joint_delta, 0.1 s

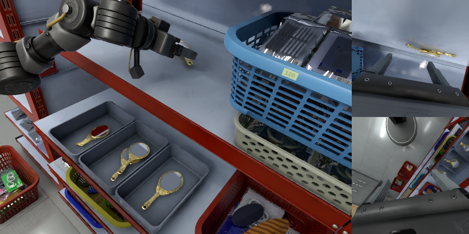R joints 155 -9 -112 90 -49 63 -159, 380 70 1367, 0 0 -100, 0 100 0, 110. L joints 50 43 -12 89 -42 -80 81, 702 571 1217, 69 56 -45, -64 76 -4, 93. Torso joints 836. Camera 608 -7 1472, 15 75 -64, 99 -10 11

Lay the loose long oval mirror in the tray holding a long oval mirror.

L534487502437512449498500
